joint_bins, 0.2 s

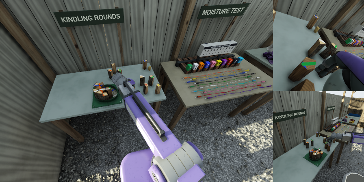R joints -17 86 78 -36 -75 76, 664 86 162, 0 0 -100, 61 -79 0, 59, tips 15 11 122, 24 85 123, 6 84 123, -9 31 79, -18 32 70. Torso joints 699. Base. Head -12 50. Camera 31 156 874, 63 -14 -77, -21 -98 0

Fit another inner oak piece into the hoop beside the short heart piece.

128 123 130 127 132 131 148 128 131 128 128 127 128 128 125 128 128 128 128 128 128 128 128 128 128 128 128 128
